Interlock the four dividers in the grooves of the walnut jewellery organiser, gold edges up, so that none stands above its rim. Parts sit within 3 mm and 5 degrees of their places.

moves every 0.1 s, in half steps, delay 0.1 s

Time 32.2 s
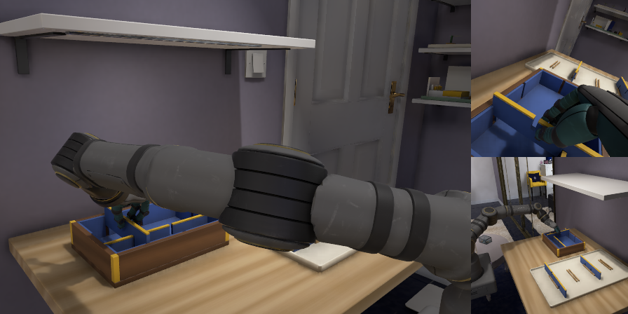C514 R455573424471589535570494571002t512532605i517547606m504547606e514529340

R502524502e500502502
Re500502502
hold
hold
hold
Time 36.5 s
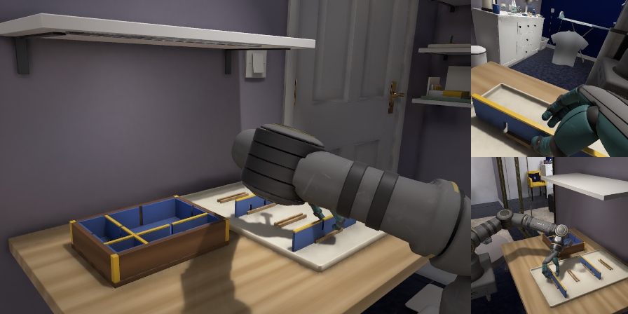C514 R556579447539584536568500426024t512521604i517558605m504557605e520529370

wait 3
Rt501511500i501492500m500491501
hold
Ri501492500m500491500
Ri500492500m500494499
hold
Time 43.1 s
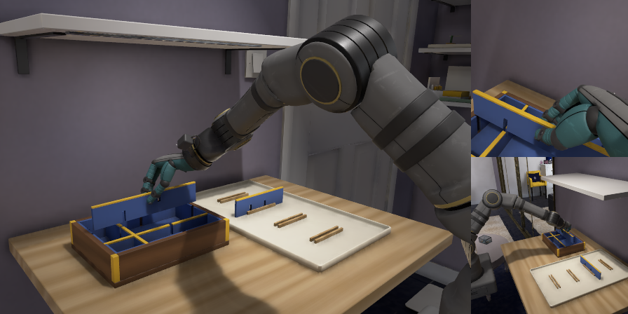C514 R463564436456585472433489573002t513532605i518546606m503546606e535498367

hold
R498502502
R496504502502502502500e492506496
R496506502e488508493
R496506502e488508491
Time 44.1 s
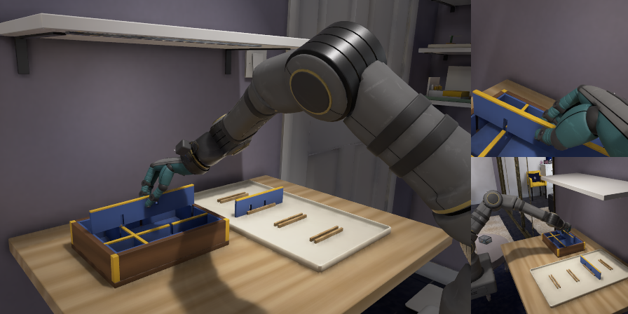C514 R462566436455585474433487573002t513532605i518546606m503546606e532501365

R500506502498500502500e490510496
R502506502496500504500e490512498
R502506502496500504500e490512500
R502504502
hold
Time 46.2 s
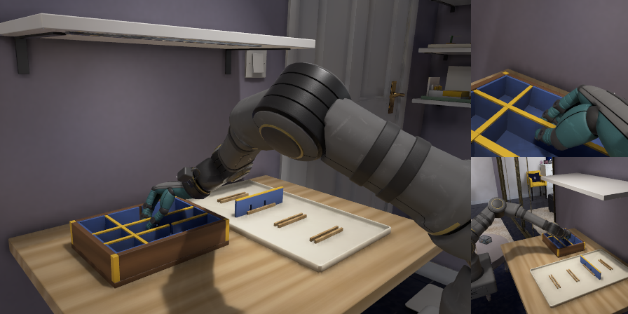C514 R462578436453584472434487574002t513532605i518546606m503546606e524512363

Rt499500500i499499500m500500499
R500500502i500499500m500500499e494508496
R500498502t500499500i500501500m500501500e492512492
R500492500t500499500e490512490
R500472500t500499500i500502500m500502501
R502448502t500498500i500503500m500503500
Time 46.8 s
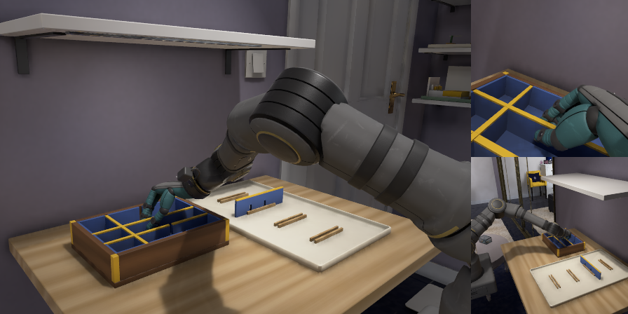C514 R462578436453584472433487574005t513530605i518548606m503547606e522513362

R509428512502500496500t500495500i500507500m500506500
R521426527508500490500t500491499i500510499m500510499
R547444558517502477500t500493499i500508499
R572468585524502467500t500495500m500505500
R593486604530504457500i499501500
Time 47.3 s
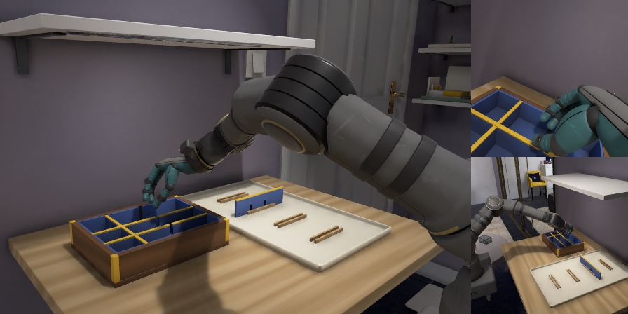C514 R466565440458588476433488573021t512523604i518556606m503556605e524509361

R605496609534504452500
R615498607536504450500
R621500602536502450500
R627504596536502450500
R630512588536504450500e505518526
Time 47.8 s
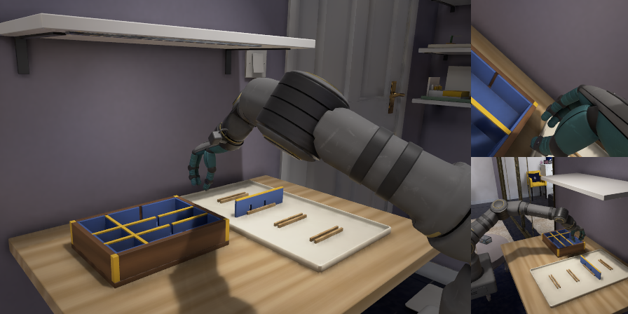C514 R489564463491600500432494573024t512521605i517558605m503558606e525514369

R628524578536504452500
R619532566532504456500
R590534548524502467500
R559526529515502479500
R531514513508502490500
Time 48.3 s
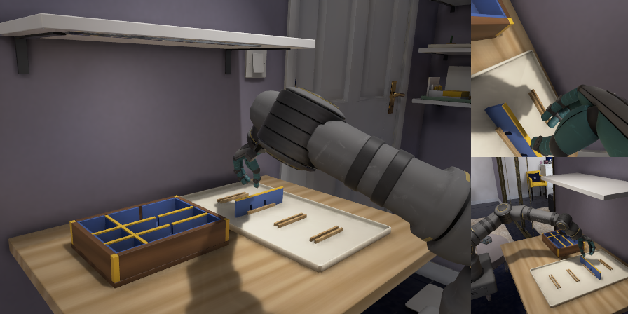C514 R516569481524594523432499573024t512521605i517558605m503558606e525519374

hold
hold
hold
R498518502
R496536504500498500500
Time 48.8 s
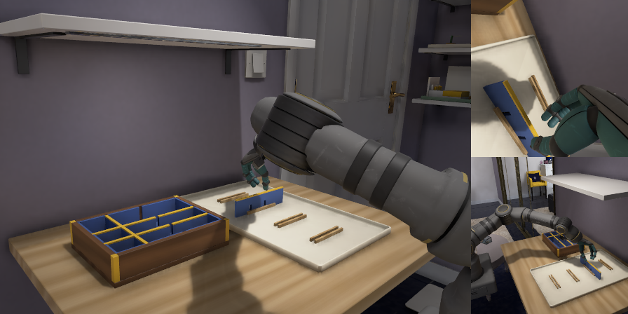C514 R520571482529592526433500574024t512521605i517558605m503558606e525520375

R498548504
R498544504
R500530502
hold
hold
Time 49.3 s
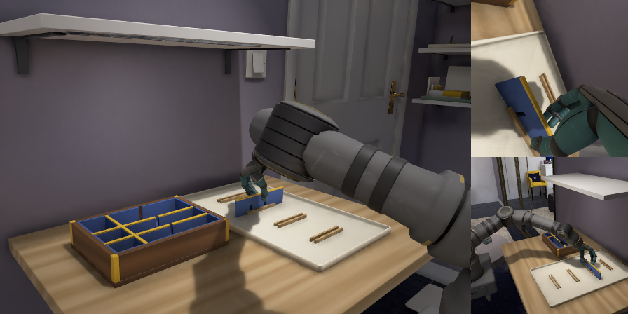C514 R520579483528592526432500573024t512521605i517558605m503558606e525523376

hold
Rt501508500i500495500m500495500
Rt501511499i501492500m500490500
Rt501510500i501492500m500490500
Ri500492500m500492500
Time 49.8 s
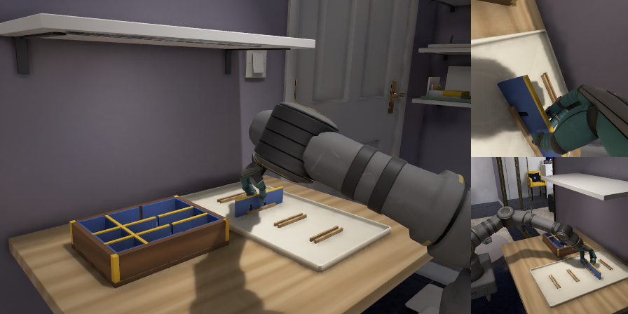C514 R520579483528592526432500573012t513528605i518552606m503552606e525523376

Rm500496499
hold
Rt500503499i500498499m501496498
Rt500504498i500497498m501496498
Rt499505497i500496498m501495498
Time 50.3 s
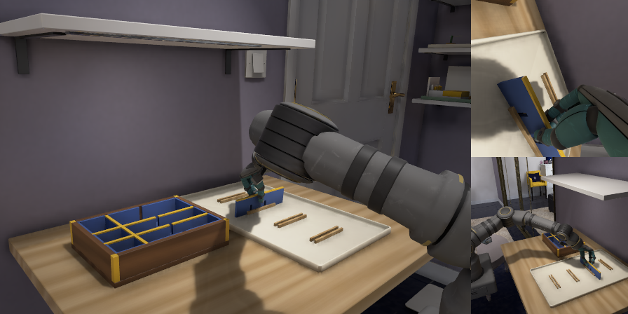C514 R520579483528592526432500573003t513530605i518547606m504546605e525523376

Rt499506497i500495498
Rt499508497i500495499m500496499
Rt499509498m499497500
hold
R502496500
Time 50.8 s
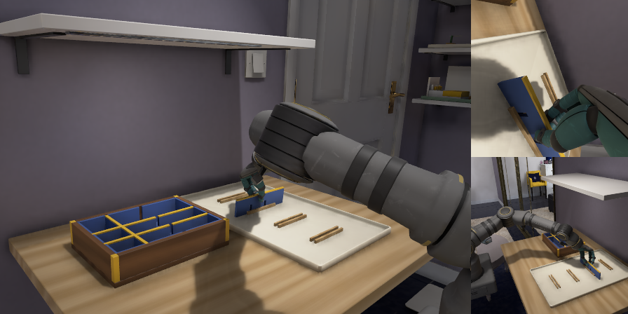C514 R520579483528592527432500573002t513530604i518545605m503545606e525523376

R502484500
R502466500
R500444500
R500430500
R500444500
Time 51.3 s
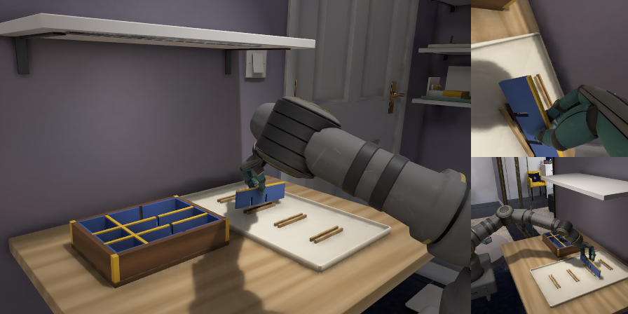C514 R520573483528592527432500573002t512531605i518545605m503545606e525521375

hold
hold
hold
R490486492500492500500
R475474485500482500500
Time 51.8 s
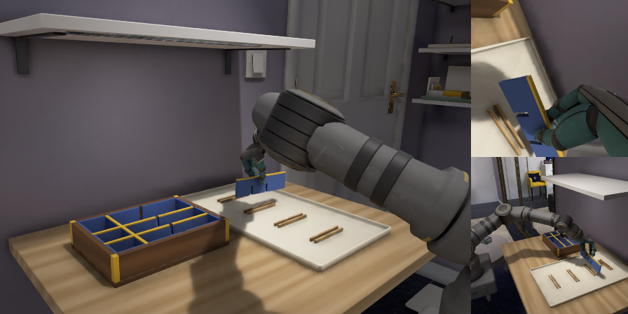C514 R520568483528592526432500573002t512531605i518545605m503545606e526519375

R452460468502464500500
R434458453502448498500
R421468440504436500500
R415482434504430500500
R417496432504428500500
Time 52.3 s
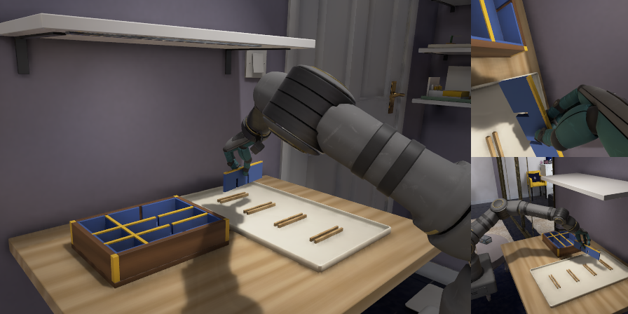C514 R507560474519591536412499547002t512531605i518545605m503545606e527512370

R419498430502428500500e503482484
R422500426502428500500
R426500423502428502500
R428500421502426502500
R430500421502426502500
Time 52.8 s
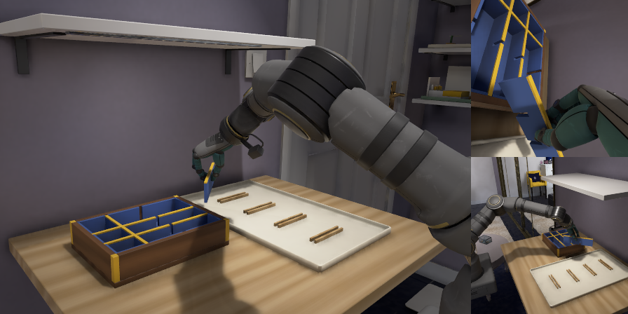C514 R489560459497590543400499495002t512531605i518545605m503545606e528507366

R432504419502428502500
R438508419502428502500
R444514421500432502500
R451520428500438502500
R465522446500454502500
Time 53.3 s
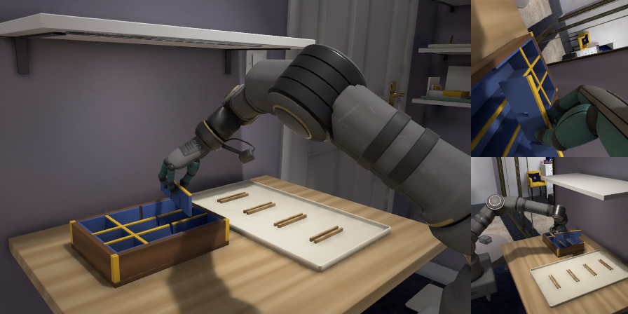C514 R474562441474589537417498444002t512531605i518545605m503545606e528507366

R478516467500470502500
R491508484
hold
R500500500500498500500
hold
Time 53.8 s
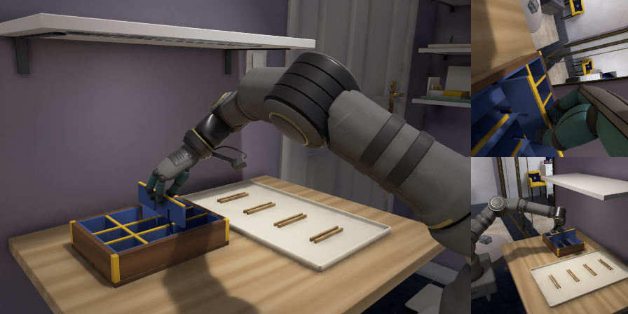C514 R470564435467589532428498431002t512531605i518545605m503545606e527509367

hold
R502504502
R502508502500500502500
R502510502
R502510500502500504500
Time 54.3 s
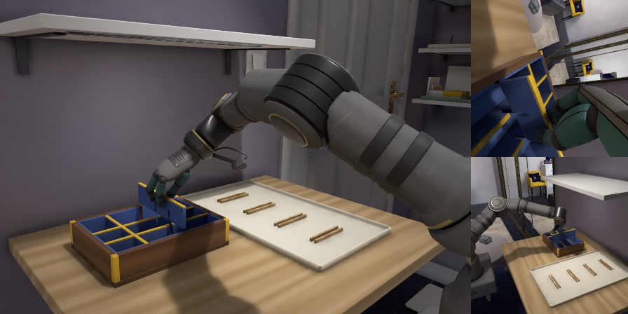C514 R470565435466589532428498430002t512531605i518545605m503545606e527509367

R502508500
R502506498
R502504500498500498500
R502504500
R500504504496500496500
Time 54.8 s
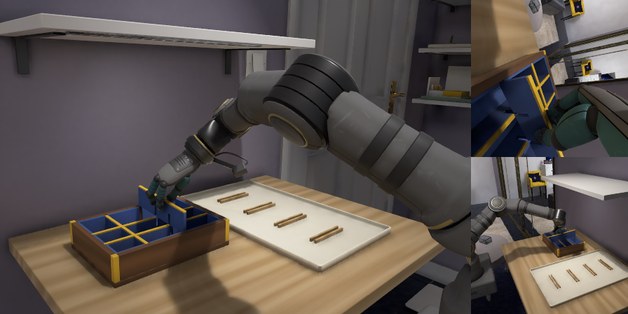C514 R470567435465588532429497430002t512531605i518545605m503545606e527509367

R498506504494500494500
hold
hold
hold
hold
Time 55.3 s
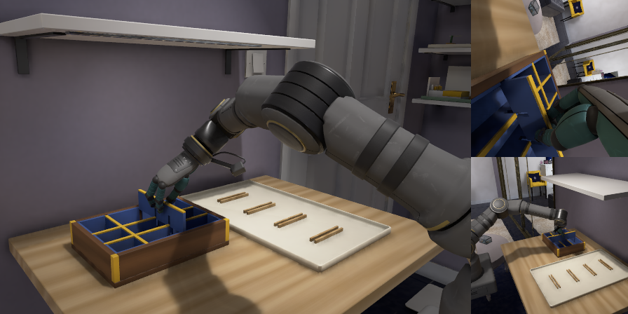C514 R470568435468590529428497430002t512531605i518545605m503545606e526511369

R502502500
R502504500
R502510500
R500516500
R500524500
R500528500
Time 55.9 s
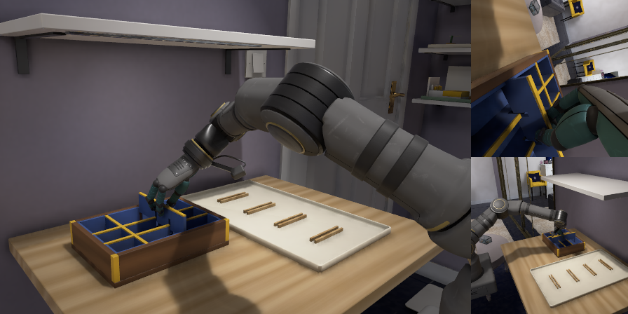C514 R470570435468590529428497430002t512531605i518545605m503545606e526512369

R502530500
R502530502
R502528502
R500524502
R500514500
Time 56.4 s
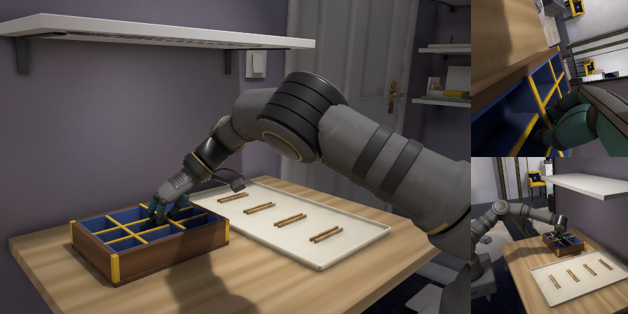C514 R470577435468590529428497430002t512531605i518545605m503545606e525514370

hold
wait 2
Rt500501500i499500500m500500499
Rt501500500i500499500m500499500
Rt500499500i500501500m500501500
Rt500499500i501502500m500502500
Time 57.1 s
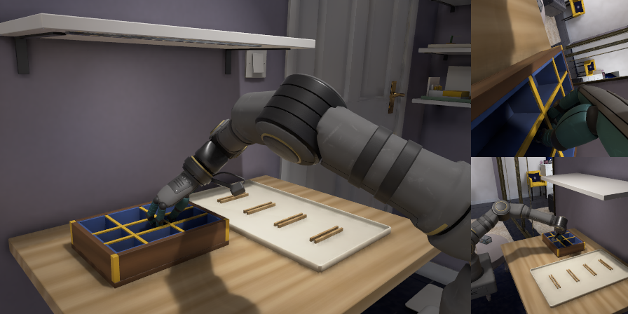C514 R470578435468590529428497430004t512530605i518546606m503546606e525515370

Rt500498500i500503500m500503500
Rt500497500i500503500m500503500
Rt500492500i500508500m500509500
Rt500491499i500510499m500511499
Rt500493499
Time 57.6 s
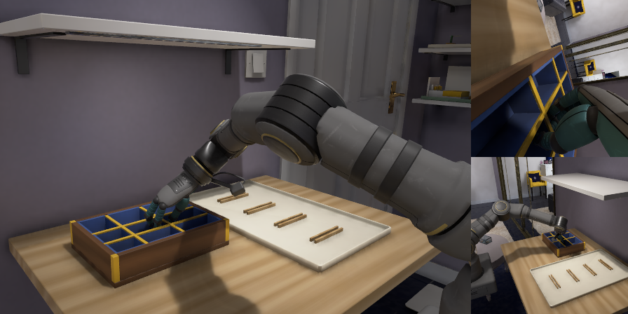C514 R470578435468590529428497430015t512525605i518552606m503552606e525515370

Ri499505500
Rm501501500
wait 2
R502496500
R502484500
R502464500
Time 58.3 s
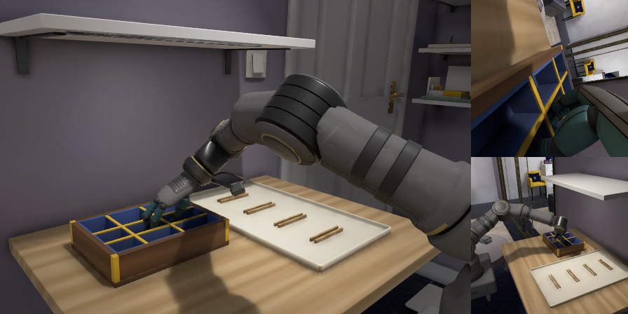C514 R470578435468590529428497430027t512519604i517559605m504559605e525515370

R506438496
R516416489
R533402474
R550396460
R560408451
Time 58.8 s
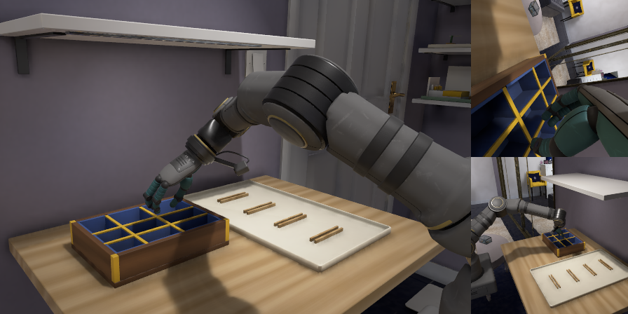C514 R471567434468590529428497430027t512519604i517559605m504559605e527508366

R562430451
R548456462
R529480477
R512494491
hold
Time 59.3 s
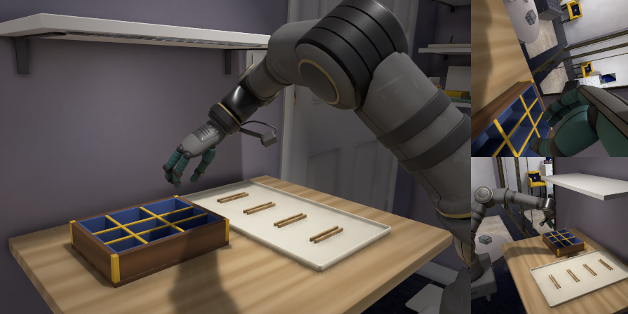C514 R483551424468590530428497430027t512519604i517559605m504559605e533496355

hold
hold
hold
hold
hold
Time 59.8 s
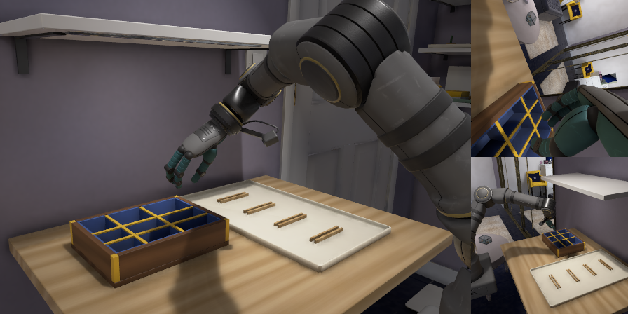C514 R483551423468590529428497430027t512519604i517559605m504559605e534496355

hold
hold
hold
hold
hold
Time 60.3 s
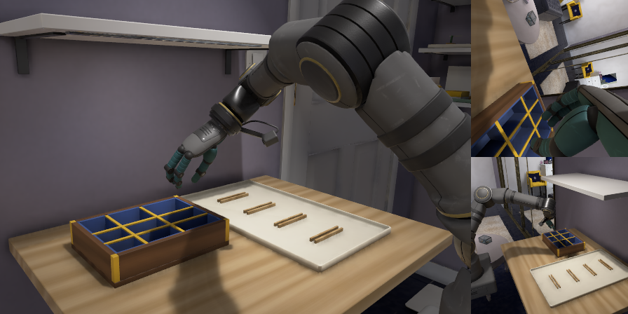C514 R483551423468590529428497430027t512519604i517559605m504559605e534496355

done
